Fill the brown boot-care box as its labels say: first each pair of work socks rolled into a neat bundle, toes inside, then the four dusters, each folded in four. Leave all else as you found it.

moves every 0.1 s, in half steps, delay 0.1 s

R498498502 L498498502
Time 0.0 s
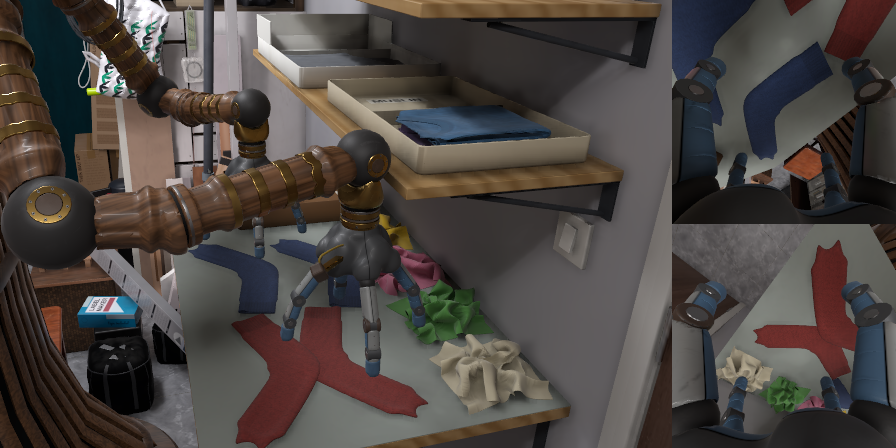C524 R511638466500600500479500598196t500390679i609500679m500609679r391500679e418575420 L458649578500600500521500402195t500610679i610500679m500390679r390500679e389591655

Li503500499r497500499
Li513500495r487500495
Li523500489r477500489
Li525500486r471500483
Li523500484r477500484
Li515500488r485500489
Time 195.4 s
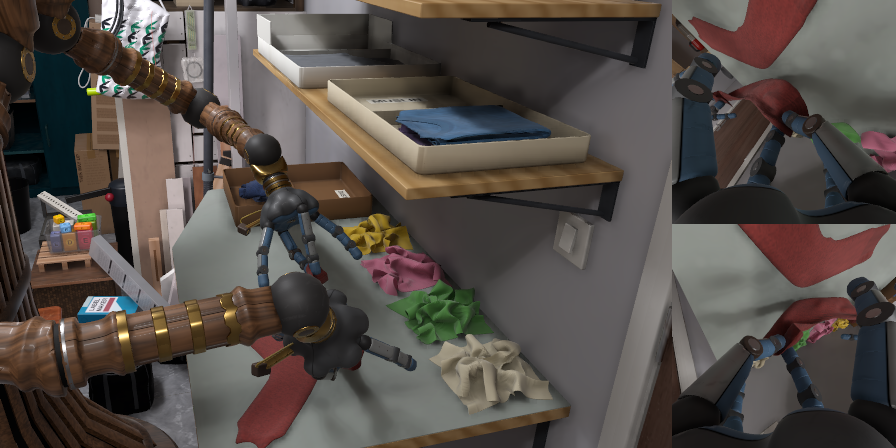C524 R507653471524571566524429567000t500489680i616500677m498509681r385500677e389602396 L492653542541569441460572557000t500510681i616500677m500493683r384500677e411603674

hold
hold
hold
R492506497 L492506497
R487516492 L487516494
R485518490 L483518493
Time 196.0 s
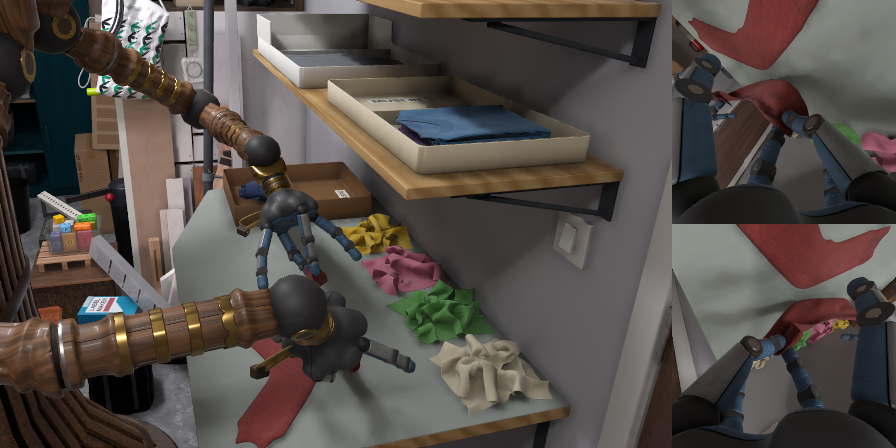C524 R506655470524571566523429567000t500489680i616500677m498509681r385500677e389602396 L492654541541569441460572557000t500510681i616500677m500493683r384500677e411603674

R483516491 L481516493
R479514495500498500500e490500499 L479514495
R476512496 L474514496
R473510494498498502500 L472512498
R468510495498496502500 L468510495
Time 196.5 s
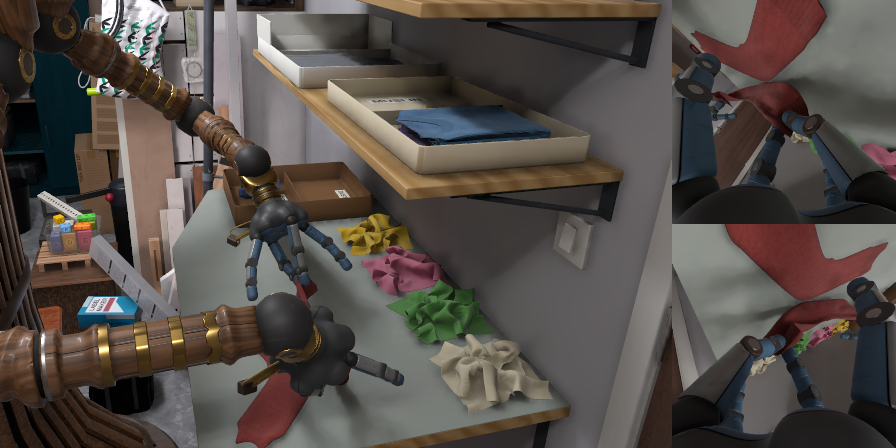C524 R501659468523571567523429567000t500489680i616500677m498509681r385500677e384604396 L486659539541569441460572557000t500510681i616500677m500493683r384500677e407608673

R466510495498496500500 L466510495
R467510493498496500500 L466512495
R467512493498496502500 L464512495
R464514495498496502500 L465514493e486514498
R464514495e481496495 L467516493e486514498
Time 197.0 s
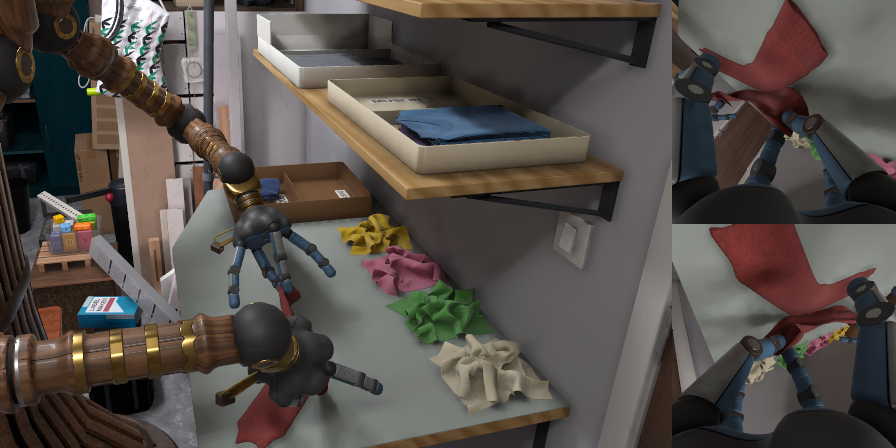C524 R492663466520572566521431569000t500489681i616500677m498509681r385500677e377605396 L477663538541569441460572557000t500510681i616500677m500493683r384500677e401613673

R466514495498496500500e487472482 L466516495e482516497
R468516495498494502500e498452471 L466516495e481516495
R471518494e502450470 L468518495e482514495
R473518494e500458476 L472520496e484514496
R472518496498496500500e501466482 L472520496
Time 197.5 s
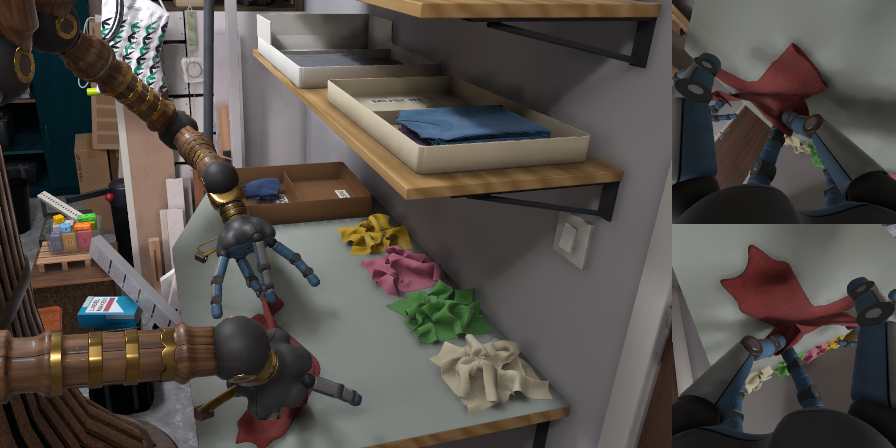C524 R484668464518573566519432570000t500489681i616500677m498509681r385500677e373597391 L469668536541569441460572557000t500510681i616500677m500493683r384500677e396618672

R474518496e502476488 L474518496
R478516497500496500500e503482490 L478518497
R480516497498496502500e505486493 L480520497
R482518497498496502500e505492497 L480518497
R482518499498496500500e502494498 L482516499
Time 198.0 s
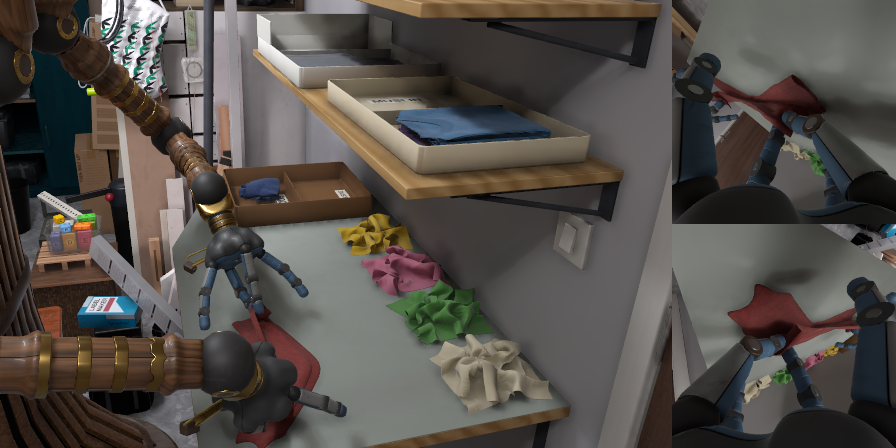C524 R478674462515574566517433572000t500489681i616500677m497509681r385500677e372590387 L463674534541569441460572557000t500510681i616500677m500493683r384500677e391622671

R484516500498496500500e502496498 L484516500
R490508499e504498499 L490510500
hold
hold
hold
hold
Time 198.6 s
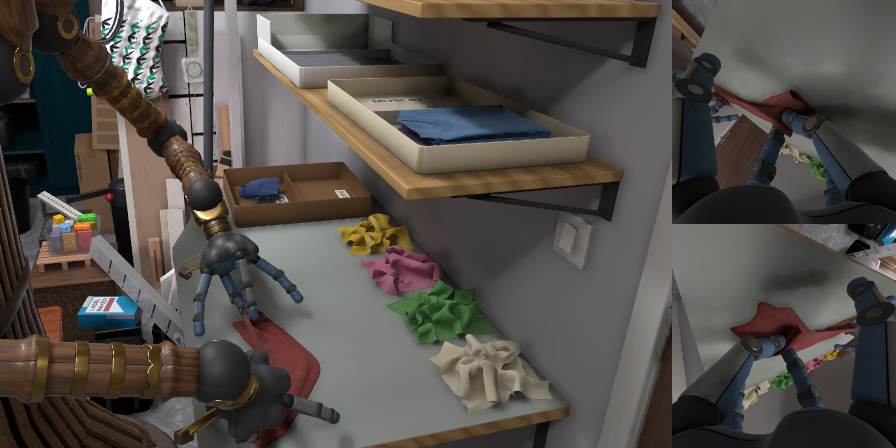C524 R475677462514574565516433573000t500489681i616500677m497509681r385500677e372589387 L460677534541569441460572557000t500510681i616500677m500493683r384500677e388623671

R494500499 L494500499
R492502499e503492496 L490502497
R490502499e503488494 L489504494
R490502499e503488494 L489504494
R490502499e503490496 L488502496
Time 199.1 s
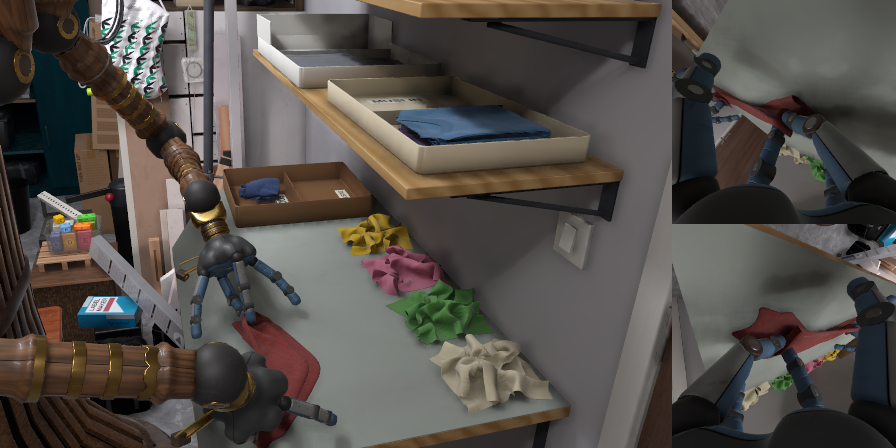C524 R474678461514574565516433573000t500489681i616500677m497509681r385500677e371587386 L459678533541569441460572557000t500510681i616500677m500493683r384500677e388624670

R490502499e503492496 L490502497
Re502496498
L496500499
hold
hold
R498496502r499500500e509490495 L498496502t500466476m500550462
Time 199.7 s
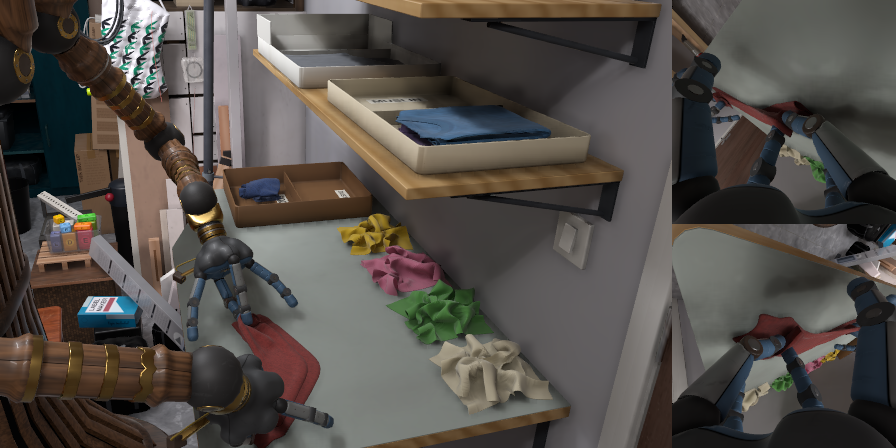C524 R473678461514574565516433573000t500489681i616500677m497509681r385500677e371586385 L457678532541569441460572557000t500510681i616500677m500493683r384500677e387625669

R498494502t500521484i508500496m503470476r492500496e513480492 Lt500478483i508500496m500535476r492500497
R498494502t500498495i517500491m503499492r483500491e513478492 L498494502t500503495i519500489m500504491r483500491
R498494502t500481498i526500484m503522499r478500487e513482494 L498494502t500514496i523500486m500479498r478500487
R498494500t500478500i518500489m503525500r482500489e509488495 L498494502t500521500i520500487m500472497r483500489
R498494502t500479501i514500489m501526502r486500490 L498494502t500523501i514500490m500470499r485500489
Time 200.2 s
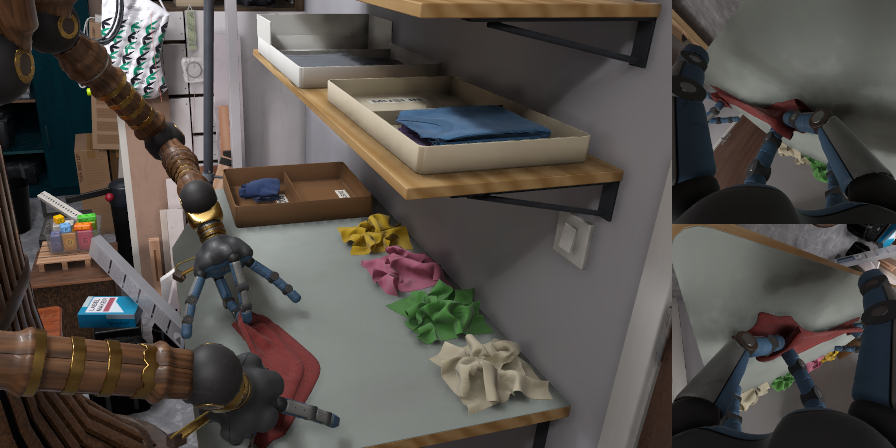C524 R473678461514574565516433573005t500486677i631500669m499510676r370500669e374581384 L457677532541569441460572557002t500514677i631500669m500492679r370500669e387625669

R498494502t500492501i508500493m500511501r490500492 Lt500511501i508500493m500485500r491500492
R498494500m500503501 L498496502m500496500
R498494500m500499501 L498496502t500500501i502500498m500502501r496500497
R498494500i501500499 L497494504i505500496
R495494493t500499501m500499500 L490496515i505500496
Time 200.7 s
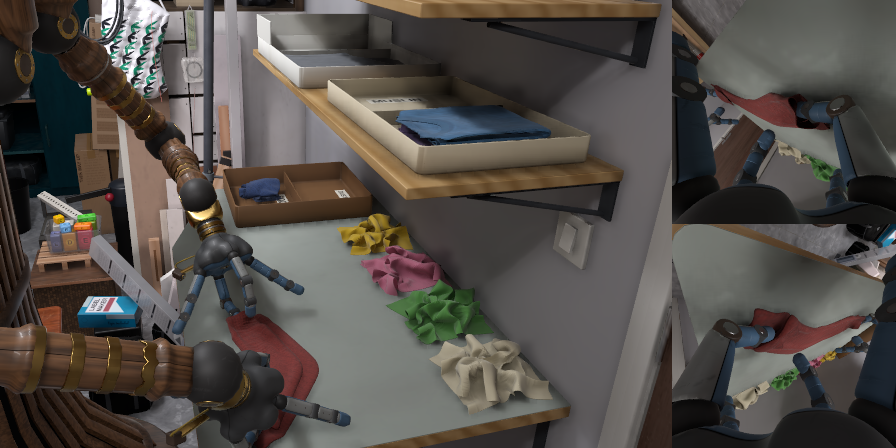C524 R473677461514574565516433573046t500468679i645500658m500533679r354500658e374580383 L457676532541569441460572557046t500532679i642500661m500467679r358500661e387625670

R492492485 L480496525t500499500r498500498
R491490480t500501500 L475496531
R489490480e493486495 L477494531
R489490480500502500500e497474491 L477486531
R489486478498506500500e500460488 L477478533
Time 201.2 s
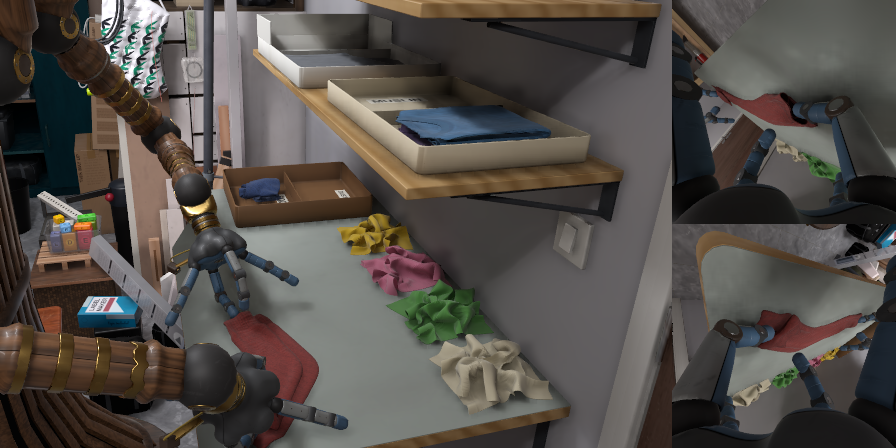C524 R471675457514574565516433573045t500468679i646500657m500532679r354500658e371578382 L453675538541569441461572557044t500532679i645500659m500468679r354500657e382622676

R491482478498508500500e500450486 L477470533
R489480480498510502500e502446486 L477462531
R489480482498510502500e502448488 L477460531506500503500
R492480485498508500500e501452490 L478460527509500507500
R494480487498508500500e501458492 L482460524513500510500
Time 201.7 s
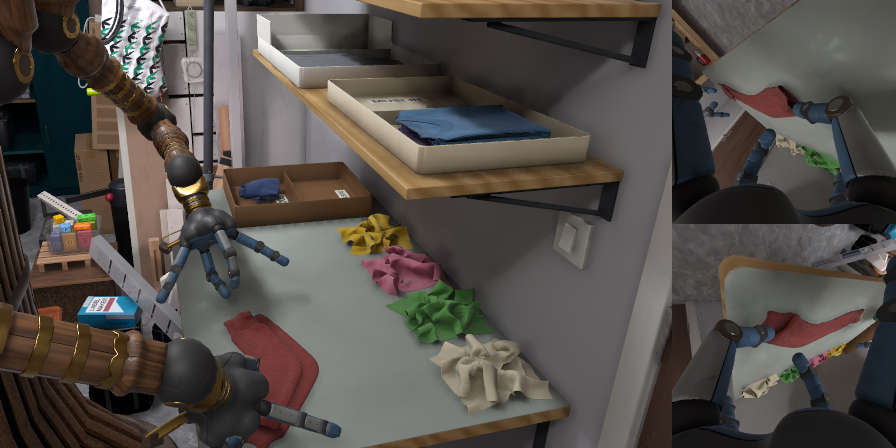C524 R469670450519576563522435573045t500468679i646500657m500532679r354500658e370564379 L447667547541571442460571558044t500531679i645500659m500468679r354500657e379615685

R494482489498508502500e501464494 L487460520518500513500
R495488495e501478496 L487460518518500513500
L487462516517500511500
L488464512517500511500
L490468511515500510500
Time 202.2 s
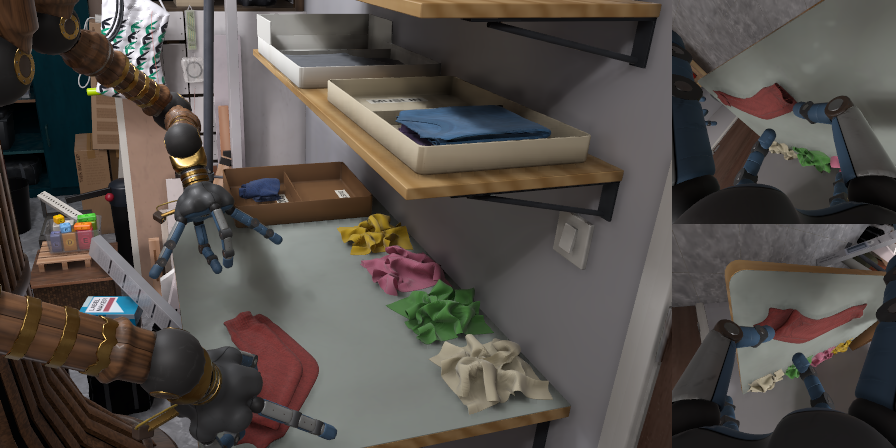C524 R468667448521577561526436572045t500468679i646500657m500532679r354500658e370556377 L443656553533582453453557567044t500531679i645500659m500468679r354500657e390608686

L495482507
hold
hold
hold
R502498510490500502500t500498500m500502500 L498490526504498503500
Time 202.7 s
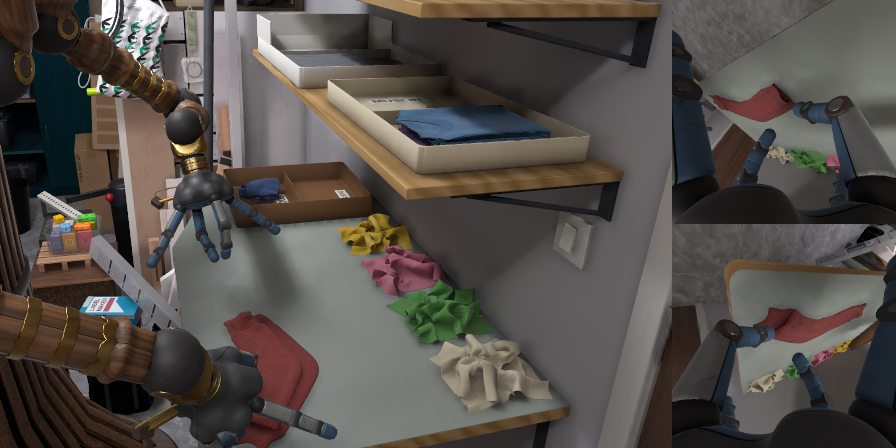C524 R468667448521577561526436572045t500468679i646500657m500532679r354500658e370556377 L442652555529586459450550571044t500531679i645500659m500468679r354500657e397605684

R507500519481500505500 L498482552507494505500
R510500526476500509500 L500482565507494507500
R508502526474500510500 L502484569509492507500
R508502526470500510500e627412527 L501484573509492507500e482454536
R506504525468498509500e618436534 L499486577511492508500
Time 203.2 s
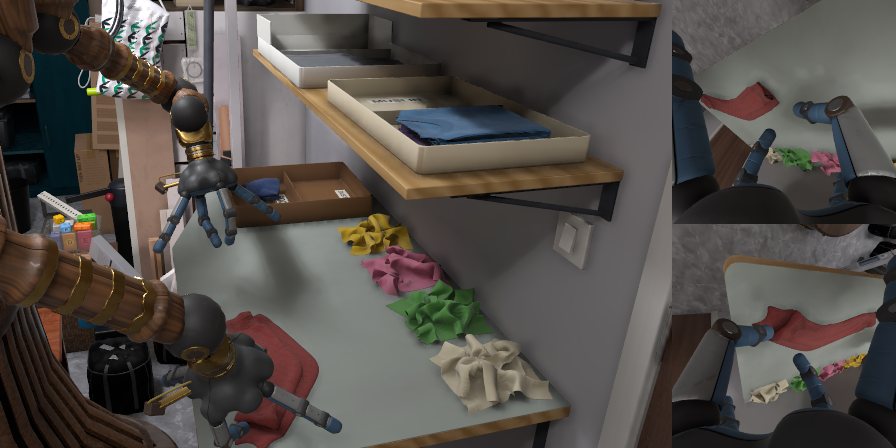C524 R470668452516587547529450582048t500466679i646500657m500534679r354500658e391539378 L442649568527590465444544571044t500531679i645500659m500468679r354500657e393598692

R505506523470498512500e598468533 L498488583511490508500
R505510521470500512500e577504528 L499492585511488510500
R505512519470502510500e560526521 L499496589514488514500
R506514515471502508500e554536520 L500500591514486516500
R504514513474500508500e557528525 L503500589514486514500
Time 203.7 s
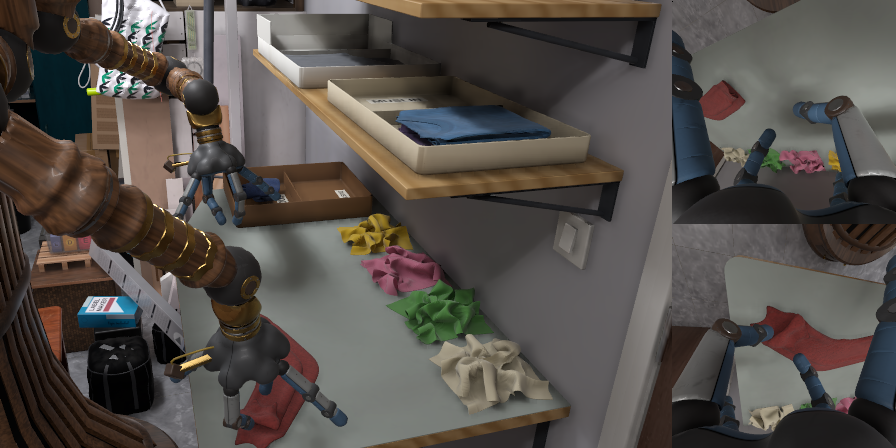C524 R472672457507598520533478592049t500466679i646500657m500534679r354500658e415533386 L442646592521595478434530569044t500531679i645500659m500468679r354500657e385585702

R502512512479500507500e558518529 L501502589514486514500
R499506506487500504500 L499504585512486514500
L500506581512486514500
R496498499498500500500 L499506573512488514500
L498508568512488512500
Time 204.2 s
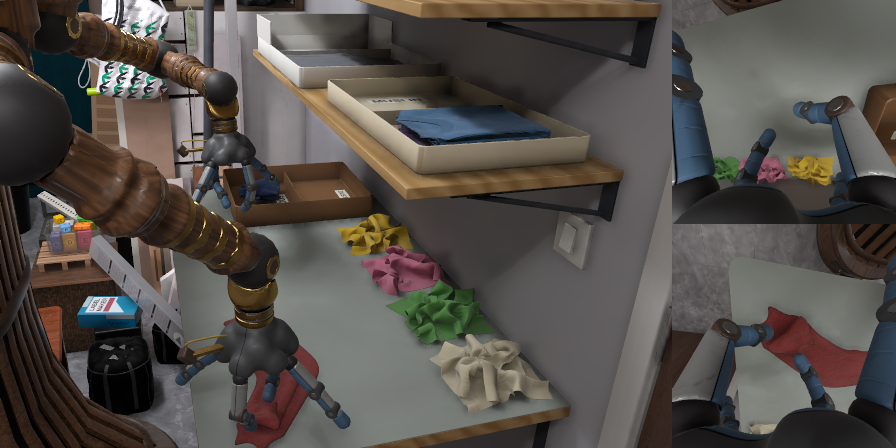C524 R473675459502600505533495594049t500466679i646500657m500534679r354500658e425537390 L443648616509599491422513561044t500531679i645500659m500468679r354500657e377576709

L500510565511490510500
L500512557509492509500
L499508534505494507500e504484503
R498498502 Le508490499
hold
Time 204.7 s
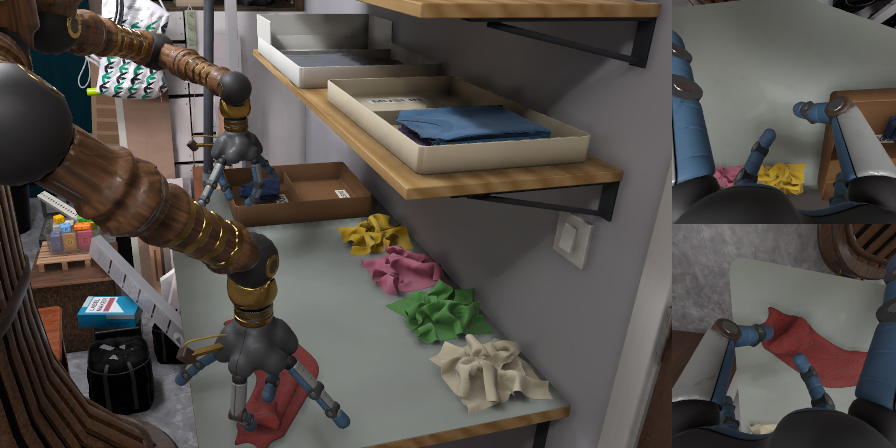C524 R473675459502600505533495594049t500466679i646500657m500534679r354500658e425537390 L442650632500600499416501555044t500531679i645500659m500468679r354500657e374571711

L498498500
hold
hold
Re493514495
Re478536487
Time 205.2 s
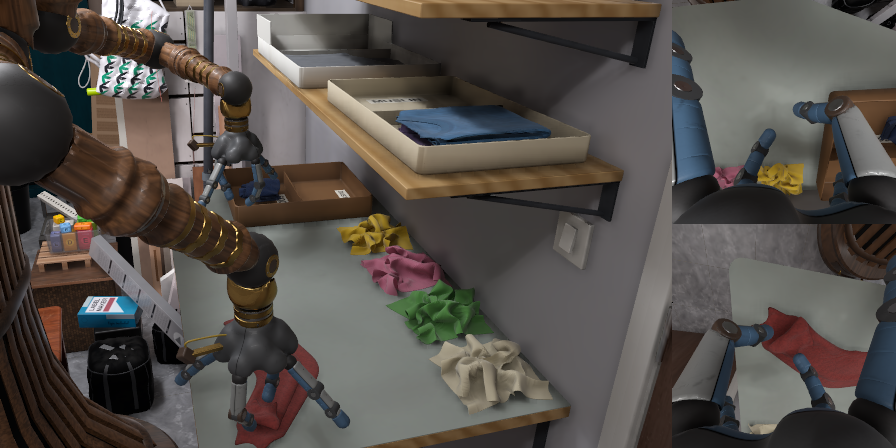C524 R473674459502600505533495594049t500466679i646500657m500534679r354500658e425537390 L442650632500600500416500554044t500531679i645500659m500468679r354500657e375570711

Re466554483
Re460560482
Re462562486
R498500502500500500500e461562488
Re463564492
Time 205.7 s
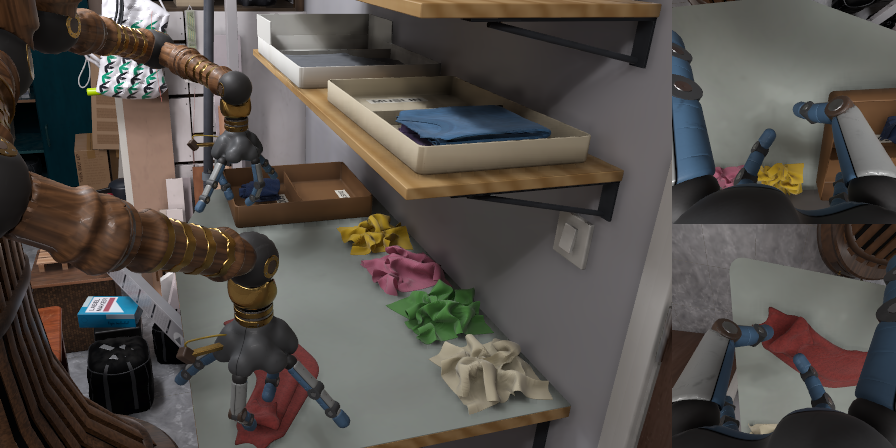C524 R473674459502600505533495594049t500466679i646500657m500534679r354500658e415550386 L442650632500600500416500554044t500531679i645500659m500468679r354500657e375570711

Re464564497
Re464564499
Re467564503
Re467564505
Re471558508
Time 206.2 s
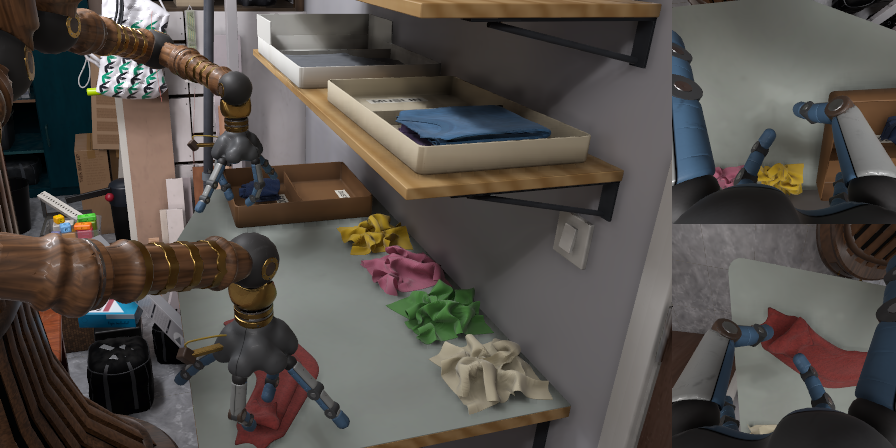C524 R473675459502600505533495594049t500466679i646500657m500534679r354500658e404568385 L442650632500600500416500555044t500531679i645500659m500468679r354500657e375570711

hold
hold
hold
hold
R498504502
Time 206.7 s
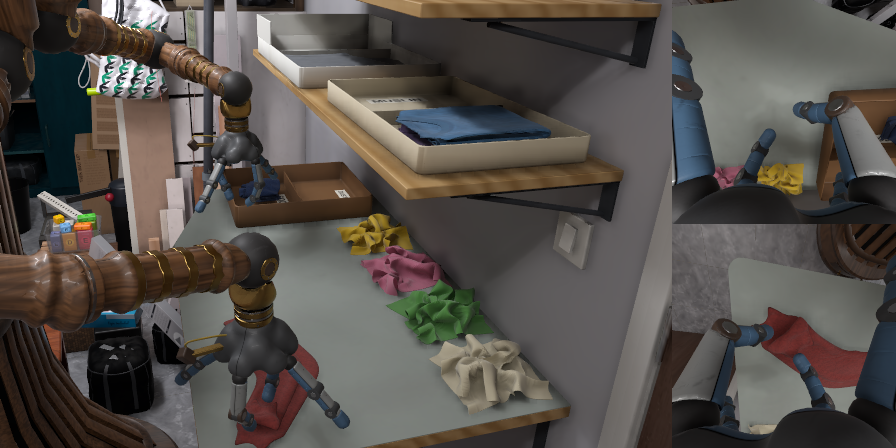C524 R473675459502600505533495594049t500466679i646500657m500534679r354500658e400575385 L443650632500600500416500555044t500531679i645500659m500468679r354500657e375570711

R498510502
R498514502
R500516502
R500518502
R498516502
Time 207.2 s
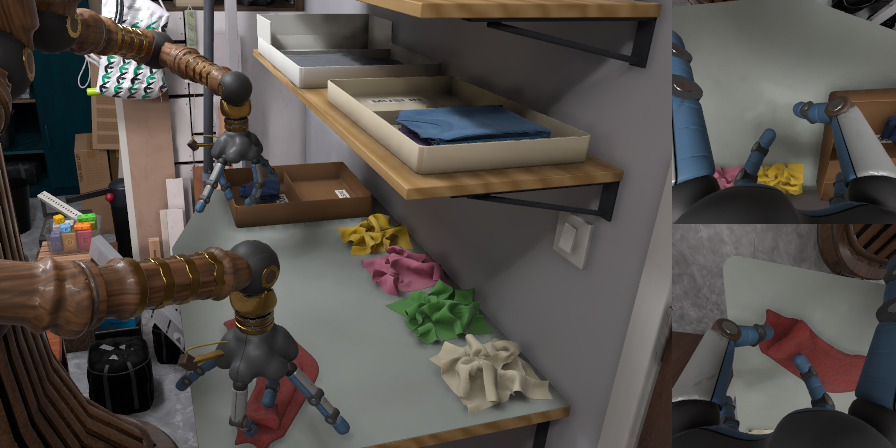C524 R473679459502600505533495594049t500466679i646500657m500534679r354500658e400577386 L442650632500600500416500555044t500531679i645500659m500468679r354500657e375570711

R498514502
R500512502
hold
R498506502
hold
